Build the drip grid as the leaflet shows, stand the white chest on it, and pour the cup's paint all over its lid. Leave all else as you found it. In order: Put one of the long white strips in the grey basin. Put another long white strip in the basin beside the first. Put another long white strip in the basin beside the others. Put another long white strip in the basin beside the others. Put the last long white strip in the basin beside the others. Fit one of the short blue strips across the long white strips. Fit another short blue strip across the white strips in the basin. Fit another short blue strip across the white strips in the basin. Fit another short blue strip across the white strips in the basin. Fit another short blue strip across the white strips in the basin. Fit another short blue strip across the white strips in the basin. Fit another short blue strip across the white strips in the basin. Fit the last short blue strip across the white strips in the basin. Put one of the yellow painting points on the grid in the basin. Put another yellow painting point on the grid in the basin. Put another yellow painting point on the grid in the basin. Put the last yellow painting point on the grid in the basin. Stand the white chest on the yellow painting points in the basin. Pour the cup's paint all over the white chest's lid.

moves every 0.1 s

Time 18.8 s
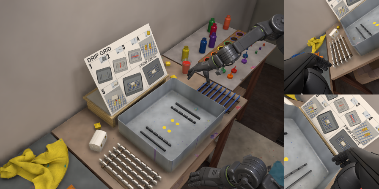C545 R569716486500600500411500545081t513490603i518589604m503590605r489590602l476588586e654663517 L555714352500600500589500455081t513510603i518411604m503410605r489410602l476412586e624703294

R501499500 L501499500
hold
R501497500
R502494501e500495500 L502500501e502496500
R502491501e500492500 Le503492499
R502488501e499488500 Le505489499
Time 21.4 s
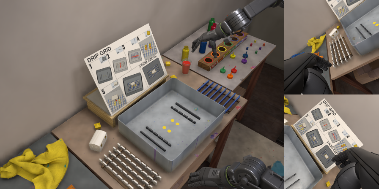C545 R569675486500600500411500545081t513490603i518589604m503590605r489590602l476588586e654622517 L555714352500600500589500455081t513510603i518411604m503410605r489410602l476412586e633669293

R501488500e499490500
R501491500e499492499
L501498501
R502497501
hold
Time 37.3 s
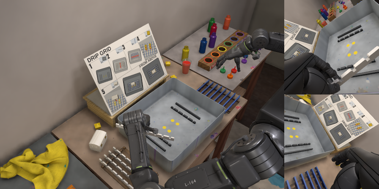C545 R606709500500600500403500525081t513490603i518589604m503590605r489590602l476588586e698672472 L505732424500600500477500403002t512469604i521455606m505454605r492466548l482466543e511694330

L519499542500476500500
L519500542500477500500
L519500542500477501500r499499499
L519500542501476501500
L519501540501476501500
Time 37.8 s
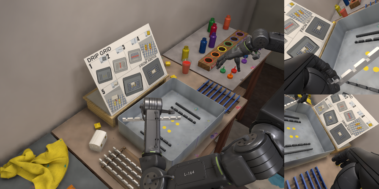C545 R606709500500600500403500525081t513490603i518589604m503590605r489590602l476588586e698672472 L513732443500600499511499401002t512469604i520455606m505454605r491465547l482465543e515701346

L518503538501476500500e516511542
L517508535500477500500
L516515533500477500500
L516528532500477501500
L516540531500476501500
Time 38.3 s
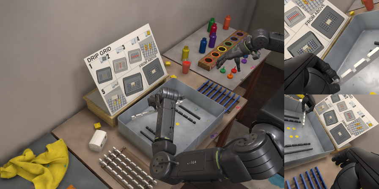C545 R606709500500600500403500525081t513490603i518589604m503590605r489590602l476588586e699672472 L520737459500600500545500410002t512469604i520455606m505454605r491465547l482465542e524706363

L515549528500477500500e528509534
L513551523500478500500e526505531
L509545516500482501500
L506535511500486501500
L504521505
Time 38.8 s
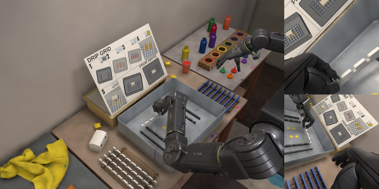C545 R606709500500600500403500525081t513490603i518589604m503590605r489590602l476588586e698672472 L525756469500600500569500428002t512469604i520455606m505454605r491465547l482465542e535709376

hold
hold
hold
hold
L500501499500498499500
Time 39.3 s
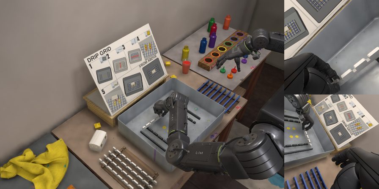C545 R606709500500600500403500525081t513490603i518589604m503590605r489590602l476588586e698672472 L526758470500600500571500430002t512469604i520455606m505454605r491465547l482465542e537710377

L500503500500497498500
L500504500499496498500
L500505500499497498500
L500506500
L500507499500499499500
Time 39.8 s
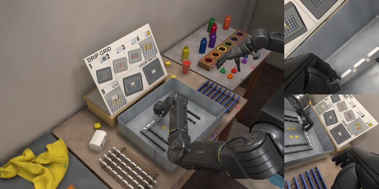C545 R606709500500600500403500525081t513490603i518589604m503590605r489590602l476588586e698672472 L526760470503600499574497433002t512469604i520455606m505454605r491465547l482465542e539709378

L500508499
L500508499
L500506499
hold
hold
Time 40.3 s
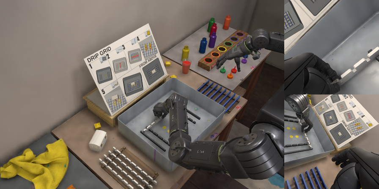C545 R606709500500600500403500525081t513490603i518589604m503590605r489590602l476588586e698672472 L526763470503600499574497433002t512469604i520455606m505454605r491465547l482465542e540710379

hold
L500500498t501496499i499503499m500502499
L500499498t500501500i500501500m500501500
Li500499500m500499500
L500498498t500502500i500498500m500498500
Lt500502500i500497500m500497500
L500496499t500503500i500497500m500497500
L500489499t500503500i500494500m500496500r500500502l500500501
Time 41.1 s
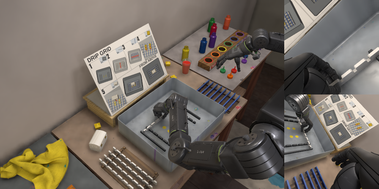C545 R606709500500600500403500525081t513490603i518589604m503590605r489590602l476588586e698672472 L526763470503600499574497433008t512472604i520452606m505451605r491465547l482465542e539710379

L500481498r500501503l500501504
L498472494500503500500m500497500r500501506
L495466489500507500500l501501505e479494487
L490458482501514500500e464486478
L487452474501518500500r500500502l501501503e457481470
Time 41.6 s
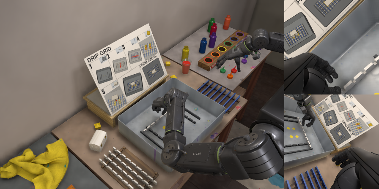C545 R606709500500600499403500525081t513490603i518589604m503590605r489590602l476588586e698672472 L524749467502600499567498426015t512474604i520447606m505447605r491466553l482467548e533708375

L483452466500521500500i500501499r500500502
L481458460500522500500
L481469461500522500500l500500501
L483480463500523500500r500500501
L483490463500523500500
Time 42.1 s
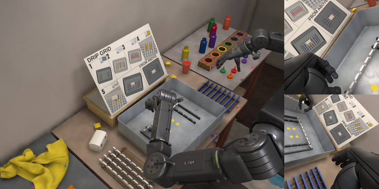C545 R606709500500600500403500525081t513490603i518589604m503590605r489590602l476588586e699672472 L516735451501600499540498409014t512474604i520448605m505447605r491466555l482467550e517701357

L482495460500523500500
L480498456500523499500
L479499454500523499500
L478500454501523499500
L478500454501522500500
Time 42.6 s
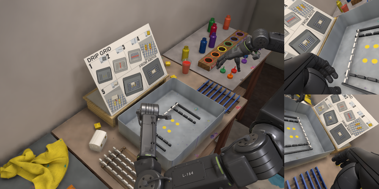C545 R606709500500600500403500525081t513490603i518589604m503590605r489590602l476588586e699672472 L508734435501600499511498401014t512474604i520448605m505447605r491466556l482467550e510694338

L478500454501522500500
L479500455500522500500
L480500456500522500500
L481502459500523500500
L483506462500523500500
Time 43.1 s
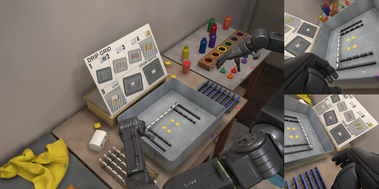C545 R606709500500600500403500525081t513490603i518589604m503590605r489590602l476588586e698672472 L498735415500600499475499403014t512474604i520448605m505447605r491466556l482467550e508687323

L485512466500523500500
L487523470501523500500
L488534473501522500500
L491541478500522500500
L494542483500520501500
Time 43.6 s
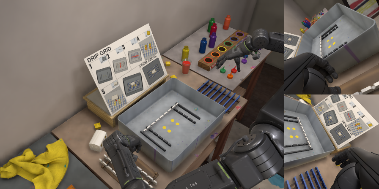C545 R606709500500600500403500525081t513490603i518589604m503590605r489590602l476588586e698672472 L493747403501600500444500417014t512474604i520448605m505447605r491466556l482467550e510688320

L496536488500517501500
L498528492500513501500
L499516495
hold
hold
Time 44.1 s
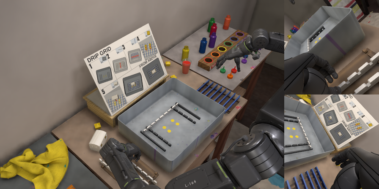C545 R606709500500600500403500525081t513490603i518589604m503590605r489590602l476588586e698672472 L492756401500600500433500426014t512474604i520448605m505447605r491466556l482467550e511693325

hold
L501506499
L501513499e500503505
L501519499500501500500
L500518499
L500512499
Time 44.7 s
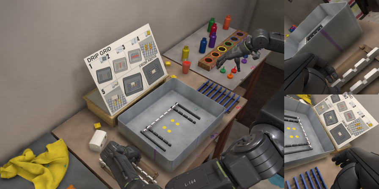C545 R606709500500600500403500525081t513490603i518589604m503590605r489590602l476588586e698672472 L492761401500600500433500426014t512474604i520448605m505447605r491466556l482467550e512694327

hold
L501501499
Lt500497500i500501500m500503500
Lt500495500i500504500m500505500
Lm500505500
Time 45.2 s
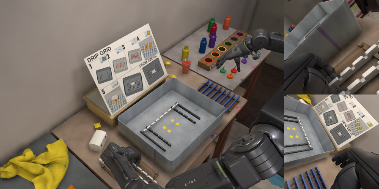C545 R606709500500600500403500525081t513490603i518589604m503590605r489590602l476588586e698672472 L492763401500600500432500426011t512472604i520449605m505449605r491466556l482467550e512695327

Lt500495500i500504500m500505500
Lt500495500i500504500m500506500
Li500504500m500501499
Lt501498499i499500500m500502499
Lt501494498i499501499m500504498r500500499l500500499
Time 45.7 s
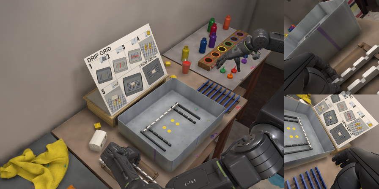C545 R606709500500600500403500525081t513490603i518589604m503590605r489590602l476588586e698672472 L492763401500600500432500426004t512469605i520453606m505452606r491466556l482467550e512695327

L500498499t501490496i499503498m500506497r500500497l501500498
L500490499
L500480499500499500500i499504499l501500498
L500467499500498500500r500500498l501500498
L501457499500495500500r500500498
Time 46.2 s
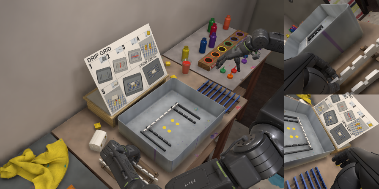C545 R606709500500600500403500525081t513490603i518589604m503590605r489590602l476588586e698672472 L492758401500600500433500426002t513467604i520452605m505453605r492466553l483467547e511693325

L501445500500492500500t501492498r500500498l500500498
L502439502500489500500
L507443509500486499500i500505498r500500498l500500498
L512455518500483499500
L518472527500481499500e496492502
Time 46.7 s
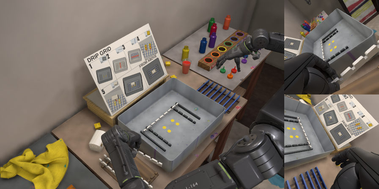C545 R606709500500600500403500525081t513490603i518589604m503590605r489590602l476588586e698672472 L494735403500600499447499415002t513468605i520453605m505453605r492466550l482467545e508684318

L521485533500478500500t500491497i499504499r500499498l500499499
L524494537501477500500
L526498540501476500500
L527499542501476499500
L527500543500476500500
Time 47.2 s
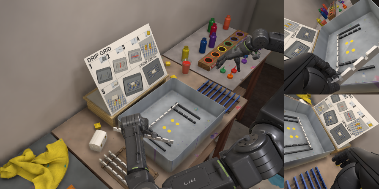C545 R606709500500600500403500525081t513490603i518589604m503590605r489590602l476588586e698672472 L503732419500600499477499403002t512468605i520453605m505453605r492465548l482466544e508686324

L527500543500476500500m499505498r500499499l500499499
L527499543500476500500
L527499542501476500500
L527499542501476500500
L526501540501476500500
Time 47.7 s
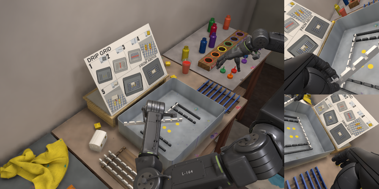C545 R606709500500600500403500525081t513490603i518589604m503590605r489590602l476588586e698672472 L515732438501600499513499401002t512467605i520453605m505453606r492465547l482465543e510694341

L525503538500476500500
L523508535500476500500
L522514533500476500500
L520527531500476500500
L520540530500476500500
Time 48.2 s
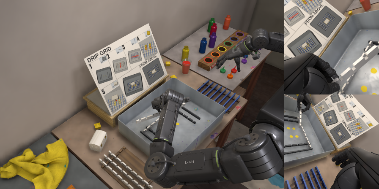C545 R606709500500600500403500525081t513490603i518589604m503590605r489590602l476588586e699672472 L525736454502600499546499411002t512467605i520453605m505453606r492465547l482465543e519703359

L517549526500477501500e534520534
L515551521500479501500
L511545515500482501500
L508535510500486500500
L505522505500491500500
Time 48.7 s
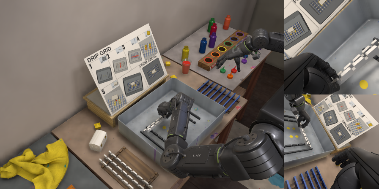C545 R606709500500600500403500525081t513490603i518589604m503590605r489590602l476588586e699672472 L531755463501600499570499429002t512467605i520453605m505453606r492465547l482465543e533710371

hold
hold
hold
hold
L500501499501502499500
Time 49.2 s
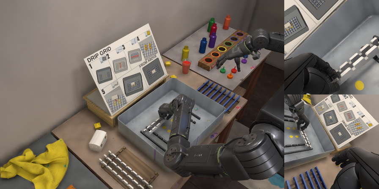C545 R606709500500600500403500525081t513490603i518589604m503590605r489590602l476588586e698672472 L532758464501600499573498432002t512467605i520453605m505453606r492465547l482465543e535711373

L500503499501503498500
L499505499501504498500
L499506499501503498500
L500507499
L500508498
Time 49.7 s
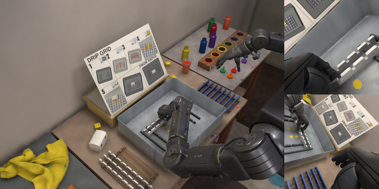C545 R606709500500600500403500525081t513490603i518589604m503590605r489590602l476588586e698672472 L532761464504600500570497429002t512467605i520453605m505453606r492465547l482465543e535711372

L500508498
L500508499
L500505499
Lt500492497i499505498m500504499r500499499
hold
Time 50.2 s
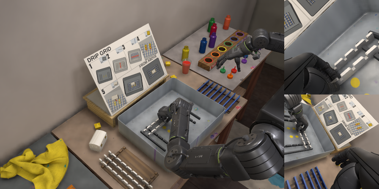C545 R606709500500600500403500525081t513490603i518589604m503590605r489590602l476588586e698672472 L532763464504600501570498429002t512468605i520453605m505453606r492464547l482465543e536712372

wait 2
Lt500496499i500502499m500502499
L500499499t500499500i500499500m500499500
Lt500501500
L500498499t500502500i500498500m500498500
Lt500502500i500498500m500498500
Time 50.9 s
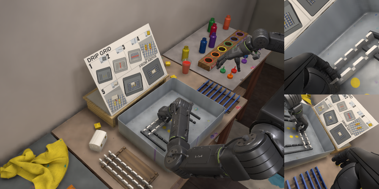C545 R606709500500600500403500525081t513490603i518589604m503590605r489590602l476588586e698672472 L532763464504600500570497429006t512470605i520451605m505452606r492464547l482465543e536712372

L500496498t500503500i500497500m500497500
L500489498t500504500i500497500m500495500r500501503l500500502
L500480498500501500500m500496499l500501503
L497470494500504500500i500498500m500498499r500502506l500502505
L493462488500509500500t501501500r500501503e478489488
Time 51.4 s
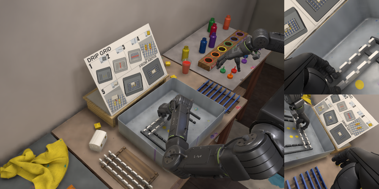C545 R606709500500600500403500525081t513490603i518589604m503590605r489590602l476588586e698672472 L531758464504600500569498428014t512474605i520448605m505447605r492465550l482466546e534711371

L488454480500514500500l500500503e468484478
L483449473500519500500r500500502l501500501
L478452466500522500500l501500501
L476459460500523500500l501500501
L475472459501523500500r500500502l500500501
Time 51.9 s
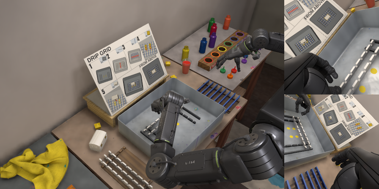C545 R606709500500600500403500525081t513490603i518589604m503590605r489590602l476588586e698672472 L523737451503600500545498411014t513474605i520447605m505447605r492466554l482467549e519703358

L475483459501523500500l500500501
L473492457500523500500
L471497453500524500500
L469499450500524500500
L468500449501524500500
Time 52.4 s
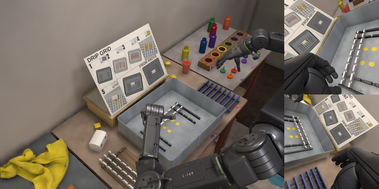C545 R606709500500600500403500525081t513490603i518589604m503590605r489590602l476588586e699672472 L511734432502600499511499401014t513474605i520447605m505447605r492466555l482467550e510694337

L468499449501523500500
L468500449500523501500
L469500450500523501500
L469500452500523501500
L473503457501524500500
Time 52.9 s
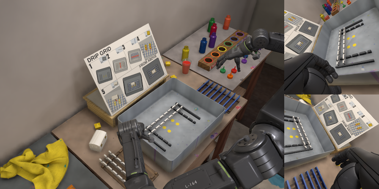C545 R606709500500600500403500525081t513490603i518589604m503590605r489590602l476588586e698672472 L497734411501600499477500403014t513474605i520447605m505447605r492466555l482467550e508684319

L477508462500524500500
L480520467500524500500
L482533469500523501500
L486543475500523501500
L490545481500522501500e502515517
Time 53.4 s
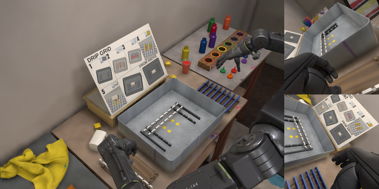C545 R606709500500600500403500525081t513490603i518589604m503590605r489590602l476588586e698672472 L489746398501600500445500416014t513474605i520447605m505447605r492466555l482467550e509685317

L494539487500518501500
L497530491500514501500
L499517495
L500508497
L500502498500501500500
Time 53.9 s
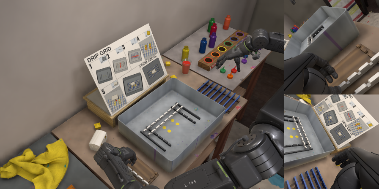C545 R606709500500600500403500525081t513490603i518589604m503590605r489590602l476588586e699672472 L487756396500600500433500426014t513474605i520447605m505447605r492466555l482467550e510690323

hold
hold
L501499500
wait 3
L501499500
hold
hold
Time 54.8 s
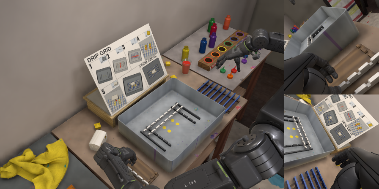C545 R606709500500600500403500525081t513490603i518589604m503590605r489590602l476588586e698672472 L487756396500600500433500426014t513474605i520447605m505447605r492466555l482467550e510690323

L501507499
L501514499
L501519499
L501517499
L501511500
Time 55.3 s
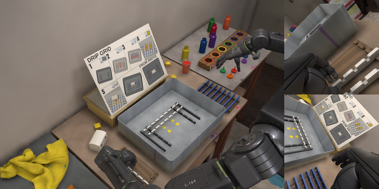C545 R606709500500600500403500525081t513490603i518589604m503590605r489590602l476588586e698672472 L487762396501600500433500426014t513474605i520447605m505447605r492466555l482467550e511692325

L501505499
hold
Lt500497500i500502500m501502500
Lt500494500i500504500m501504500
Li500504500m500504500
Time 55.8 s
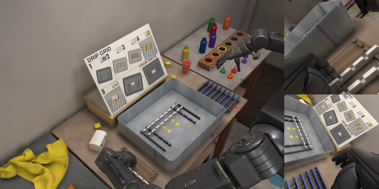C545 R606709500500600500403500525081t513490603i518589604m503590605r489590602l476588586e698672472 L488763396500600500433500426011t513472605i520449605m506449605r492466555l482467550e511693325

Lt500495500i500505500m500505500
Lt500495500i500505500m500505500
Lt500497500i500505500m500505500
Lt500496498i499501499m500501499
Lt501491496i499502498m499502498r500500499l500500499
